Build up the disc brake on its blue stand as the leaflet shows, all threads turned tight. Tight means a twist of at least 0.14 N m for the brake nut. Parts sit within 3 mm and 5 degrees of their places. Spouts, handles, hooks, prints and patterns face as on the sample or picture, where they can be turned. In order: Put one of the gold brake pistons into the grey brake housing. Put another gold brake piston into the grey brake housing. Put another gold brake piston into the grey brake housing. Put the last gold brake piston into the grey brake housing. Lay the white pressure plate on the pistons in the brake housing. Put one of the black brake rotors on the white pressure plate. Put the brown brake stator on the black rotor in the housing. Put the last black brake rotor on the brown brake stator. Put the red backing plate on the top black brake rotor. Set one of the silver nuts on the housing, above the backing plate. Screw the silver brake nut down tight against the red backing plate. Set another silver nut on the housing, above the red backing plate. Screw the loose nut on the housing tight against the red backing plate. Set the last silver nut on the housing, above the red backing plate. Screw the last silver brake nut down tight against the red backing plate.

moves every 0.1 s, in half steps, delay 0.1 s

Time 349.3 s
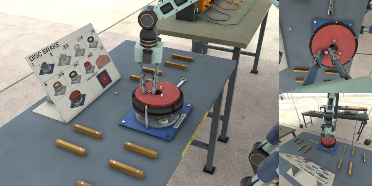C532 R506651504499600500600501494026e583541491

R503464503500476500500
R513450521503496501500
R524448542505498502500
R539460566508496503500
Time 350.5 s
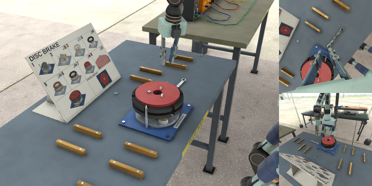C532 R530639546491598516594503533026e604522505

R555500594512494503500
R553500590513492505500
R554500592513492505500
R555498594512494503500
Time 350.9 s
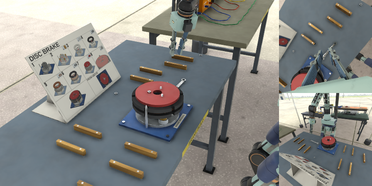C532 R540639564486596523592504538026e609520509

R554500592512494503500
R552500593512494503500
R555502594510494504500
R554510592510494504500
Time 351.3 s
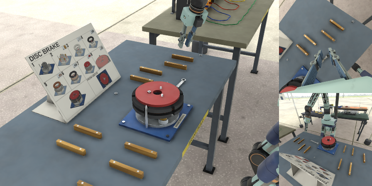C532 R551638585482594530590504543026e614518516

R553520589512494503500
R549534586512494503500
R548544584510494504500
R548554582510494504500
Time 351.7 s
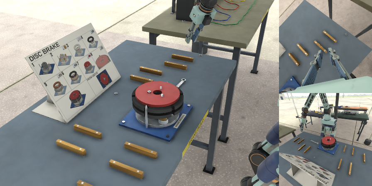C532 R562643605477590537588503548026e617520528

R546558578510494504500
R545562576510494504500
R543562577509494505500
R543560575509494505500
